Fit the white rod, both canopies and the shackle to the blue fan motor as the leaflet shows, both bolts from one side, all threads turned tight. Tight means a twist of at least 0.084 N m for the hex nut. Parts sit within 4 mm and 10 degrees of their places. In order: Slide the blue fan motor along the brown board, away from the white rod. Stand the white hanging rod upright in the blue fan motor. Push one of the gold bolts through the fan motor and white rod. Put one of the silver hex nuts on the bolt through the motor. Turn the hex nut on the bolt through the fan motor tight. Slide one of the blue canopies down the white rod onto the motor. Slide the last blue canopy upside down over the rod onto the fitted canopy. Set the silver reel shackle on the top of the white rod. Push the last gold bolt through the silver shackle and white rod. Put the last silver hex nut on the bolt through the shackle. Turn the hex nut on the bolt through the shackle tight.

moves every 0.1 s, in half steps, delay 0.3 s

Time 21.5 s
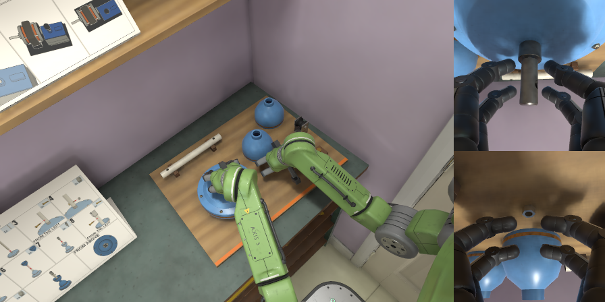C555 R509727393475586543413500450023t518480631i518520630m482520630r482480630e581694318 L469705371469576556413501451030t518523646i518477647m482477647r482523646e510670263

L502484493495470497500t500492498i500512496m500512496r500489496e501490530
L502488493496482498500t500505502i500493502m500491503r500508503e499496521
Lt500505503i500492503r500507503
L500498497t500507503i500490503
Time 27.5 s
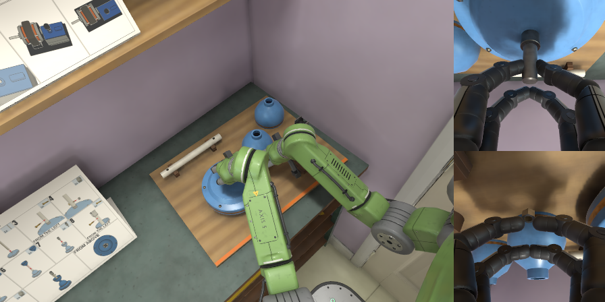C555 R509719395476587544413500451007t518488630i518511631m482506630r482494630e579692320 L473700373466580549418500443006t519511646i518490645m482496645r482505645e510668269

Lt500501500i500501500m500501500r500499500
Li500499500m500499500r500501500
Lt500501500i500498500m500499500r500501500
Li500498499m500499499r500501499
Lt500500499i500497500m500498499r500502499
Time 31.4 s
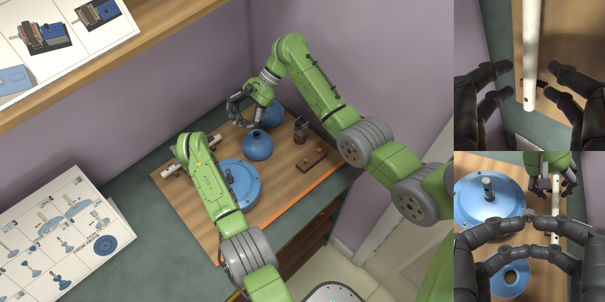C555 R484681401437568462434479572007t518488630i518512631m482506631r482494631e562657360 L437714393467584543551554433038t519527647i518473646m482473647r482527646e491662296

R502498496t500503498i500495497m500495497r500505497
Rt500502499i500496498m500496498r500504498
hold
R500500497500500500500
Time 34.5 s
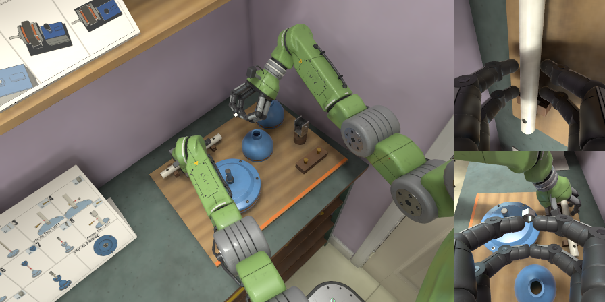C555 R487673398435558450439499579007t518488630i518512631m482506631r482494631e563652362 L433724397467584543552554434023t519519647i518480646m482481647r482520646e488661301

Lt500493497i500508497m500509497r500492497
Lt500480491i500525488m500525488r500476488
Lt500471485i500539477m500539477r500463478
Lt500469483i500541473m500542473r500460475
Li500541474
Lm500541474
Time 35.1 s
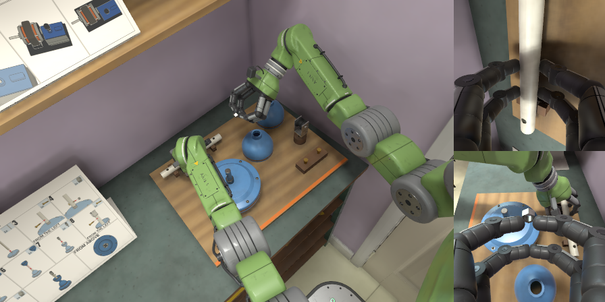C555 R487673398435558450439499579007t518488630i518512631m482506631r482494631e563652362 L433724397467584543552554434017t519516646i518483646m482483646r482516646e488661301

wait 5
L500494497
hold
hold
hold
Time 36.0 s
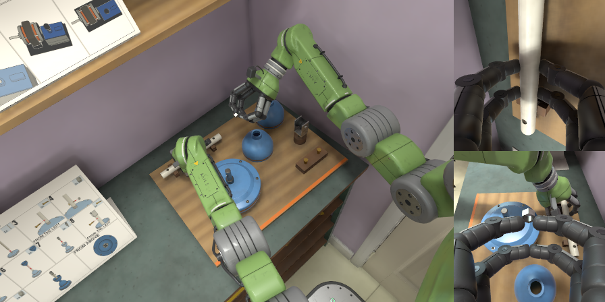C555 R486673398435558450439500579007t518488630i518512631m482506631r482494631e563652362 L433724397467584543552554434016t519515646i518484646m482484646r482516645e488661301

L500484497
L502466496
L505446496503500498500
L508434494511498494500
L516434485525496483500
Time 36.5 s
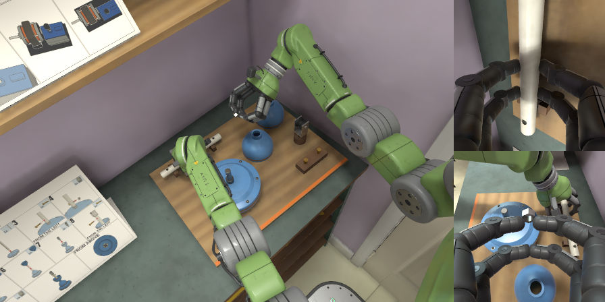C555 R486673398435558450439500579007t518488630i518512631m482506631r482494631e563652362 L433723398467584543552554434016t519516646i518484646m482484646r482516645e488661301

L526440475538494470500
L531442465546494461500
L534442463548494457500
L540440461547494456500
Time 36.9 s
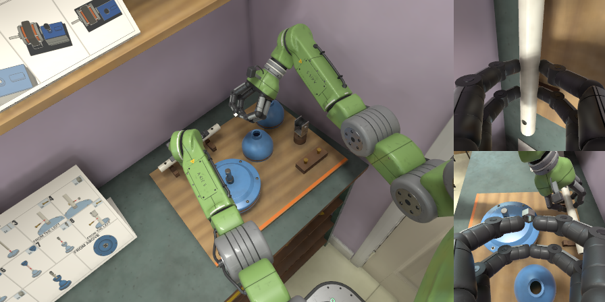C555 R487673398435557450439500579007t518488630i518512631m482506631r482494631e563652362 L435711397471582550556557440016t519515646i518484646m482484646r482516645e489661296

L545438460544496453500
L549436459543500451500
L552436456543504451500
L557436455542506449500
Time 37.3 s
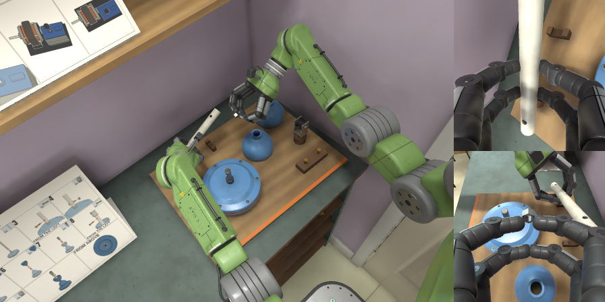C555 R486673398435558450439500579007t518488630i518512631m482506631r482494631e563651362 L443698390490566574575554462016t519515646i518484646m482484646r482516645e493667280

L561436454539508449500
L565436454537512450500
L567438452536516452500
L564452455531516458500
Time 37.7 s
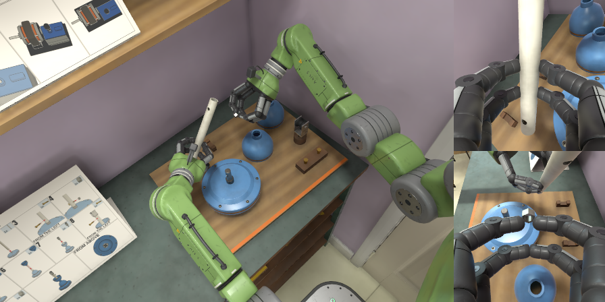C555 R486673398435558450439500579007t518488630i518512631m482506631r482494631e563651362 L455684381511540591591533475016t519515646i518484646m482484646r482516645e498671266

L554470462526514465500
L537504476517510476500
L517530489
L505526496
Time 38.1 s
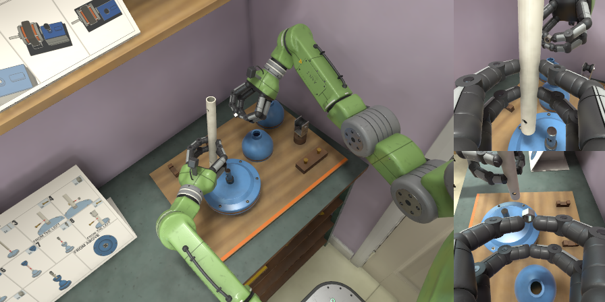C555 R486673398435558450439500579007t518488630i518512631m482506631r482494631e563651362 L469670372528510595595508471016t519515646i518484646m482484646r482516645e505674257

L500508497502502499500
L502500496
hold
hold
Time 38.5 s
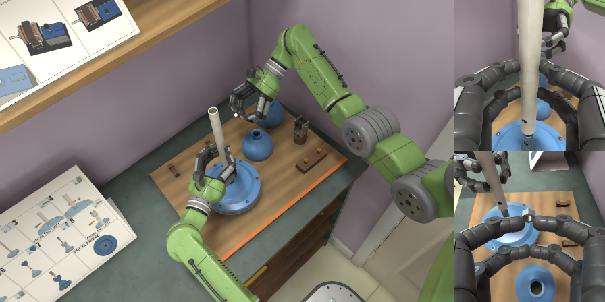C555 R486673398435558450439500579007t518488630i518512631m482506631r482494631e563651362 L474673369532500595595500468016t519515646i518484646m482484646r482516645e508677254

hold
L502498499
hold
hold
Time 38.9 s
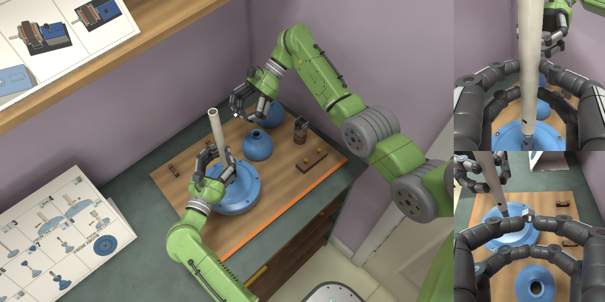C555 R486673398435558450439499579007t518488630i518512631m482506631r482494631e563651362 L474674369533500594594500467016t519515646i518484646m482484646r482516645e508677254

hold
L503504498
L503512498501500502500
L502514499
L502512499
L502512499
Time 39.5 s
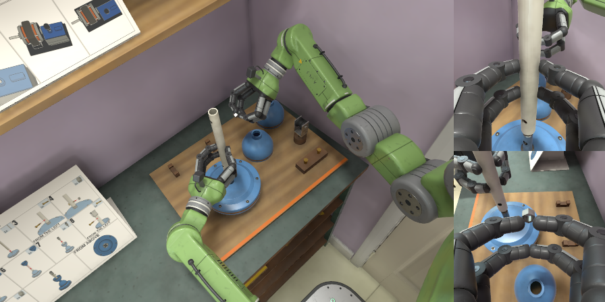C555 R486673398435558450439500579007t518488630i518512631m482506631r482494631e563651362 L474674369533500594594500467016t519515646i518484646m482484646r482516645e508677254

L500510497
L500504497
hold
hold
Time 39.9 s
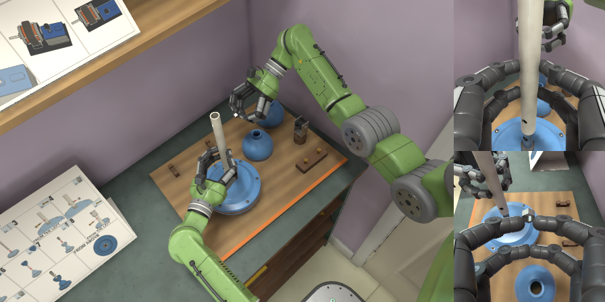C555 R486673398435558450439500579007t518488630i518512631m482506631r482494631e563651362 L475678369533500594594500467016t519515646i518484646m482484646r482516645e508678254

L503516498
L503532498
L500538497
L500532497
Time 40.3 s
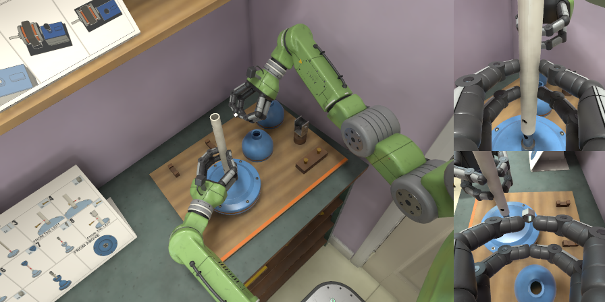C555 R486673398435558450439499579007t518488630i518512631m482506631r482494631e563651362 L474679369533500594594501467016t519515646i518484646m482484646r482516645e508679254

L500526497
L502516499t500477489i500533482m500532483r500469484
L502506499t500492497i500512496m500512496r500488496
Lt500501500i500500501m500499500r500500501
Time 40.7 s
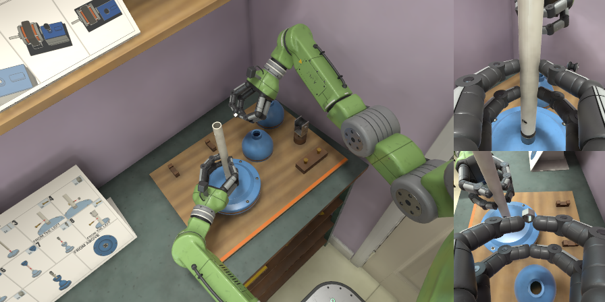C555 R486673398435558450439500579007t518488630i518512631m482506631r482494631e563651362 L475687369533500594594501467016t519515646i518484646m482484646r482516645e507681254

Lt500501500i500499500m500499500r500501500
Lt500501500i500499500m500499500r500501500
Lt500502500i500499499m500499500r500501499
Lt500505499i500495499m500495499r500505499
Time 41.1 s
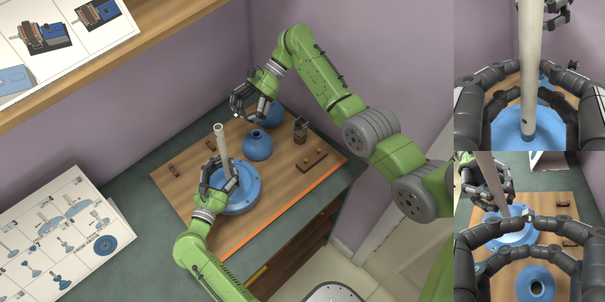C555 R487673398435558450439499579007t518488630i518512631m482506631r482494631e563651362 L475688369533499594594501467019t519517646i518482647m482482646r482517647e507681254

Lt500512500i500488500m500488500r500513500
Lt500510500i500489500
Li500493500r500507500
Lm500497500r500502500
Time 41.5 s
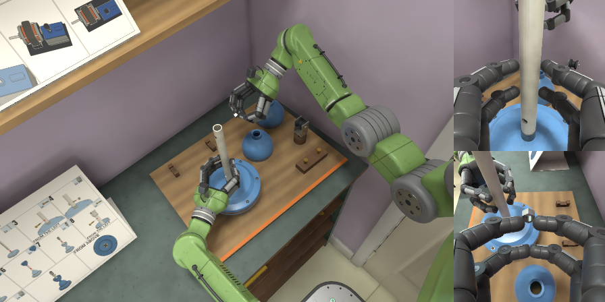C555 R486673398435558450439500579007t518488630i518512631m482506631r482494631e563651362 L475689369533500594594500467027t519521646i518479646m482479646r482521646e507681254

hold
hold
hold
hold
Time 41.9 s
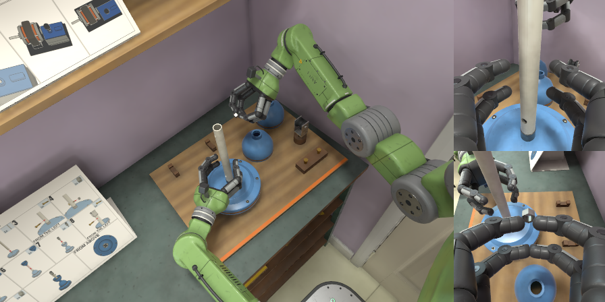C555 R487673398435558450439499579007t518488630i518512631m482506631r482494631e563651362 L475689369533500594594501467044t519530646i518470646m482470646r482530646e507681254

L496498482
L491500469t500498500i500502500m500502500r500498500
L484502457498500504500t500496500i500504500m500505500r500496500
L483504452490502510500t500496500i500504500
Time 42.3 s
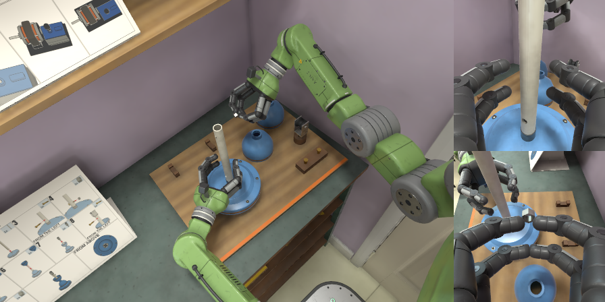C555 R486673398435558450439499579007t518488630i518512631m482506631r482494631e563651362 L475689369533500594594501467044t519530646i518470646m482470646r482530646e507681254

L484510467479502525500t500496500i500504500m500505500r500496500
L485516484467504539500t500497500i500504500m500504500r500496500
L488520491460510547500t500493498i500511497m500511497r500490497
L493520491458514553500t500499500i500501500m500501500r500499500
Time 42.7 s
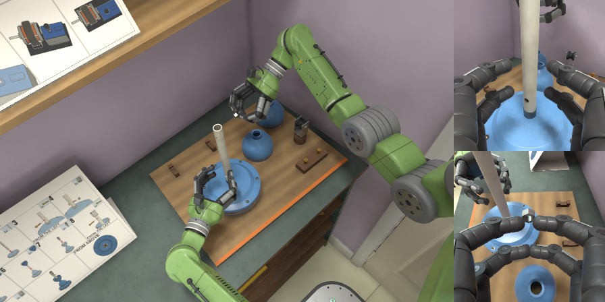C555 R486673398435558450439499579007t518488630i518512631m482506631r482494631e563651362 L471690360533507594594504466037t519526646i518473646m482474646r482527646e509681251

L502518486462518558500t500494499i500508498m500508498r500492498
L510514480466524560500t500502502i500497502m500496502r500503502
L521510478472532558500t500502501
L534508478478540556500
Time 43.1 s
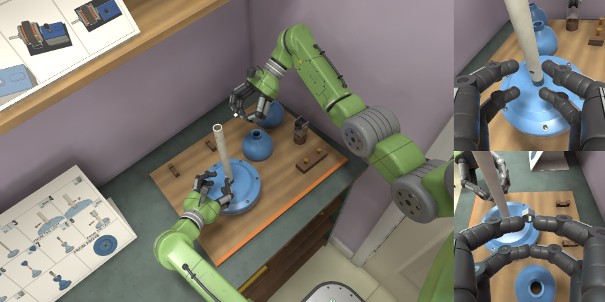C555 R486673398435558450439500579007t518488630i518512631m482506631r482494631e563651362 L469696358531544584585527455026t519521646i518480645m482480645r482521645e507677253

L545508480484546554500
L553508483490550551500i500499500m500499500
L563510489494552548500
L568512492498554545500
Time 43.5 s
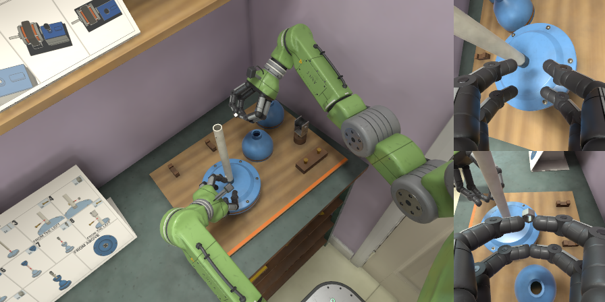C555 R487673398435558450439499579007t518488630i518512631m482506631r482494631e563651362 L474699353524571566553548430029t519523647i518478647m482478647r482523647e507674255

L572514497501556543500
L574512503503558539500
L576514509504558538500
L576514516506558536500
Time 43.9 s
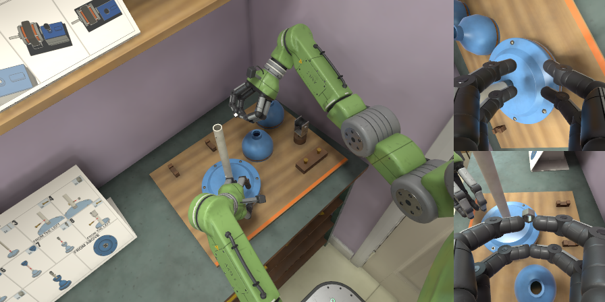C555 R487673398435558450439500579007t518488630i518512631m482506631r482494631e563651362 L487702351520581555502555417030t519523647i518477647m482477647r482523647e511675253

L574514523507560535500
L572514527509560534500
L570512534510560533500
L568510541512560531500
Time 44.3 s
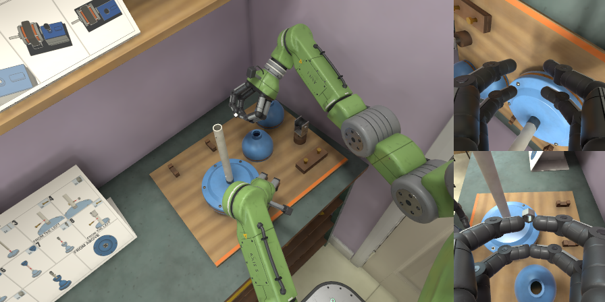C555 R487673398435558450439499579007t518488630i518512631m482506631r482494631e563651362 L504705353518585549451551430030t519523647i518477647m482477647r482523647e513678252

L564510549515560532500
L560508557515558532500
L555504563516558530500
L550502570516558530500
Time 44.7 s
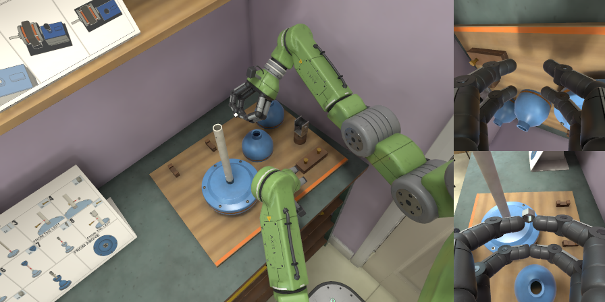C555 R487673398435558450439499579007t518488630i518512631m482506631r482494631e563651362 L519708362519586547414538465030t519523647i518477647m482477647r482523647e514680258

L542500576518556529500
L536498578519552528500
L527496563516540520500
L515494542511526514500
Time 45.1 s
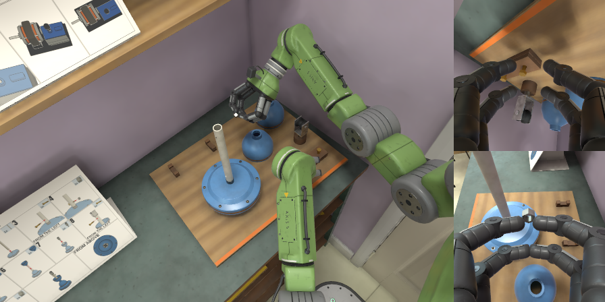C555 R487673398435558451439499579007t518488630i518512631m482506631r482494631e563651362 L531710377519585549402517510030t519523647i518477647m482477647r482523647e516680271

L505496519508514507500
hold
hold
hold
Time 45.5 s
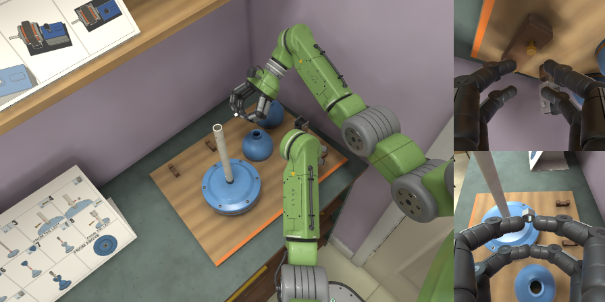C555 R487673399435558450439500579007t518488630i518512631m482506631r482494631e563652362 L536709390521583551407500537030t519523647i518477647m482477647r482523647e518678283

hold
hold
L499500498
L498500497
hold
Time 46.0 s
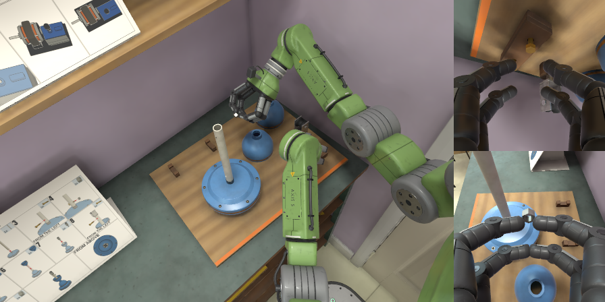C555 R487673398435558450439499579007t518488630i518512631m482506631r482494631e563651362 L536709390521583552408500538030t519523647i518477647m482477647r482523647e518679283

hold
hold
L501514504
L505530509500502500500
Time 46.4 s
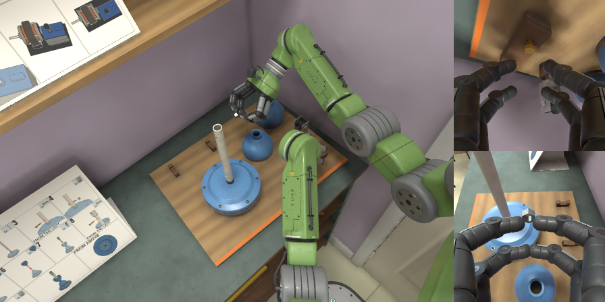C555 R487673398435558450439500579007t518488630i518512631m482506631r482494631e563651362 L536710390521583552407500538030t519523647i518477647m482477647r482523647e518679283

L505530509
L502524506
L502518503
L503514500
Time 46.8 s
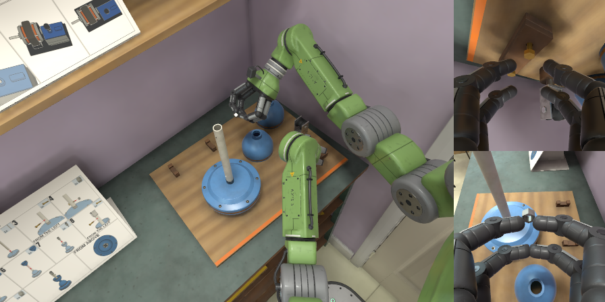C555 R487673398435558450439499579007t518488630i518512631m482506631r482494631e563651362 L536714392522583551408500539030t519523647i518477647m482477647r482523647e518679284

L502508499
hold
hold
Lt500497500i500503500m500503500r500497500
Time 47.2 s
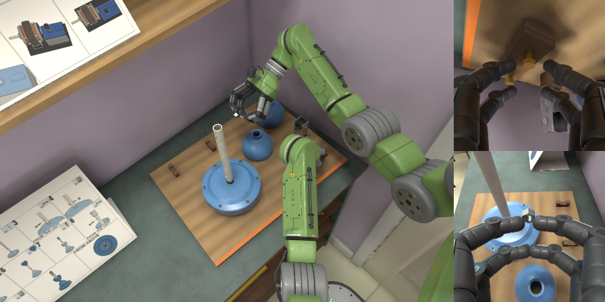C555 R487673398435558450439499579007t518488630i518512631m482506631r482494631e563651362 L537718393522583552408500539030t519523647i518477647m482477647r482523647e518680284

Lt500495500i500505500m500505500r500495500
Li500505500m500505500r500495500
Lt500495500i500505500m500505500r500495500
Lt500495500i500505500m500505500r500495500
Lt500495500i500505500m500505500r500495500
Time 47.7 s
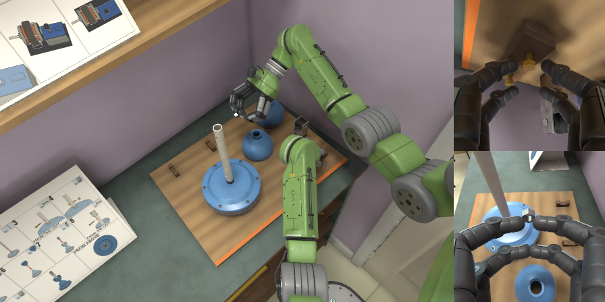C555 R487673398435558450439500579007t518488630i518512631m482506631r482494631e563651362 L537718393522583552408500539023t519519647i518480647m482480647r482520647e518680284

Lt500495500i500505500m500506500r500495500
Lt499495500i500505500m500506500r500495500
Lt499500500i500501500m500506500r500495500
Lm500506500r500495500
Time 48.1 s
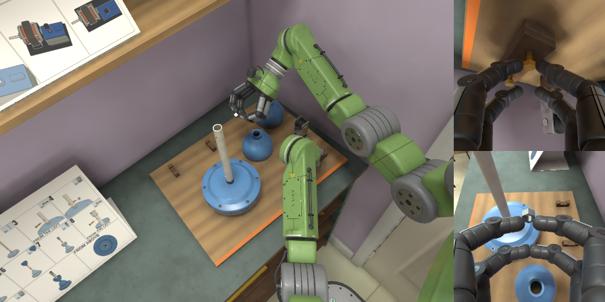C555 R487673398435558450439499579007t518488630i518512631m482506631r482494631e563651362 L537718393522583552408500539012t519513647i518486647m482486647r482514647e518680284

Lm500506500r500495500
Lt500498499i500503499m500502499r500499499
Lt500486494i500519491m500516491r500484491
Lt500476487i500534480m500530479r500470480
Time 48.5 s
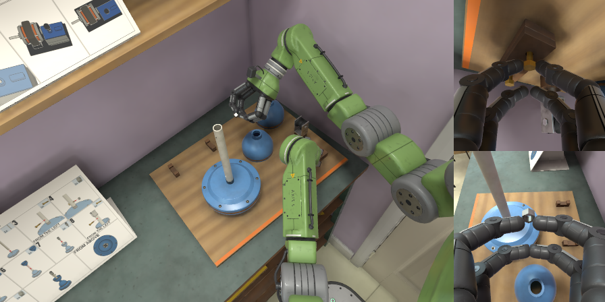C555 R487673398435558450439499579007t518488630i518512631m482506631r482494631e563651362 L537718393522583552408500539012t518514647i518486647m482493647r482508647e518680284

Lt500469481i500542470m500538470r500461471
Li500541471r500463472
Lt501471483i500541472m500537472r500463473
hold
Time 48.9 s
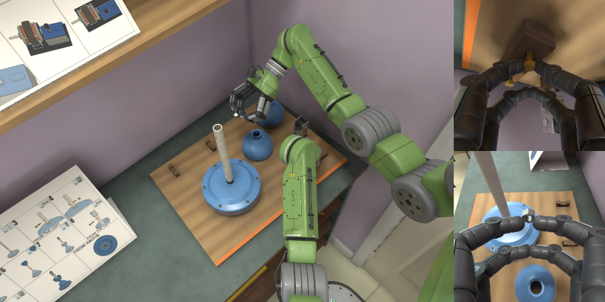C555 R487673398435558450439499579007t518488630i518512631m482506631r482494631e563651362 L537718393522583552408500539007t518511646i518488646m482496645r482506645e518680284

hold
hold
L500472497
L499450496
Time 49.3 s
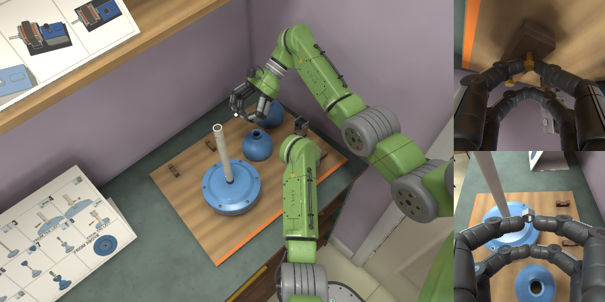C555 R487673398435558450439499579007t518488630i518512631m482506631r482494631e563651362 L537718393522583552408500539006t519510646i518488646m482496645r482505645e518680284

L495444491498494494500
L490452480496484485500
L477462467492470473500
L464476452489460463500
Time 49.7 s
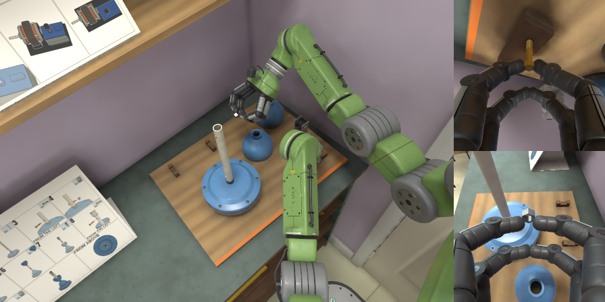C555 R487673398435558450439500579007t518488630i518512631m482506631r482494631e563651362 L537712392522583552408501538006t519510646i518488646m482496645r482505645e518679285

L454480445487456457500
R501500494 L449484441484454454500
R500508490 L445486444481454454500
R500522484498500501500 L441488445480454455500
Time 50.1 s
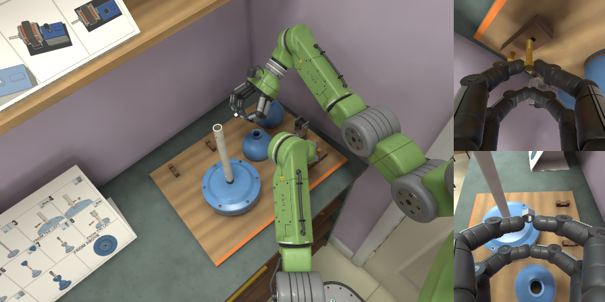C555 R487673398435557450439500579007t518488630i518512631m482506631r482494631e563651362 L531705385527581552404523514006t519510646i518488646m482496645r482505645e515678280

R502544473497500502500 L435490447478456456500
R505566461497500502500 L434492448478456456500
R503582452497500505500 L432492452478458456500
R502588448495500507500 L430494453477458457500
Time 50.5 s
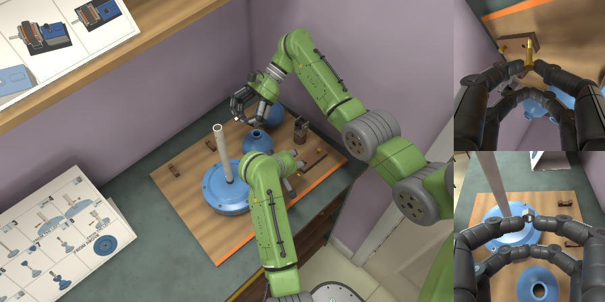C555 R487677396435557450439500579007t518488630i518512631m482506631r482494631e563653361 L519701373536577553419554477006t519510646i518488646m482496645r482505645e511678269

R503592446495500507500 L427498456475458456500t499472483i501542471
R503588449497500505500 L426500461474460454500i501542471
R494570457497500502500 L424502465472460455500i501541471
R486546466e499530483 L422502469471460457500i501541471
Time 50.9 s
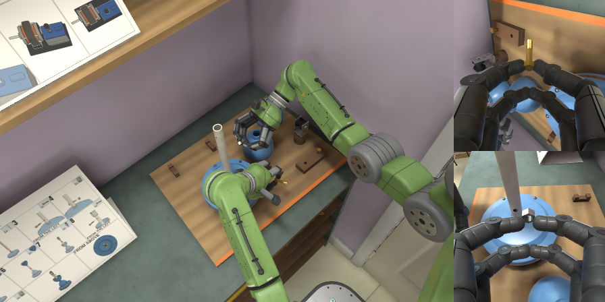C555 R487695386433553448439500579007t518488630i518512631m482506631r482494631e567665353 L504700363544573553452568445006t519510646i518488646m482496645r482505645e508676263

R490524480 L423506474471462457500i501541471
L424508478469464458500i501541471
L426508484468464456500i501541471
R502498499 L426512490467464458500i501541471
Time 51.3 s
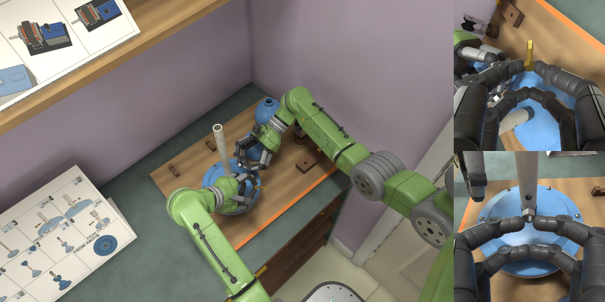C555 R485709377432550447439501579007t518488630i518511631m482506631r482494631e569674346 L487700356552568553495564423006t518510646i518488646m482496645r482505645e503673263

L427516494467464458500i501541471
L429516500465466459500i501541471
L436518510465468459500i501541471
L448518515469472464500i501541471
